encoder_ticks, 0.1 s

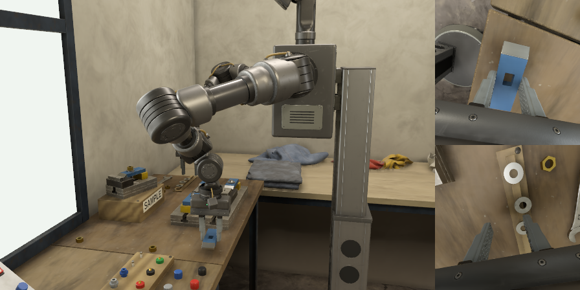R joints 89 28 -123 87 -57 1 59, 542 -268 61, 0 0 -100, 100 0 0, 49. L joints 78 47 -125 133 -60 -36 -95, 290 305 39, 1 0 -100, 99 10 1, 36. Torso joints 863. Base. Camera -5 1362 542, 24 -95 -21, -97 -25 -1
3060,2368,648,3038,1403,2057,2725,49,2933,2585,622,3567,1366,1638,966,36,863,0,0,2048

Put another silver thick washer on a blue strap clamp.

3043,2373,636,2960,1423,2083,2656,49,2934,2586,622,3568,1365,1640,966,0,863,0,0,2048
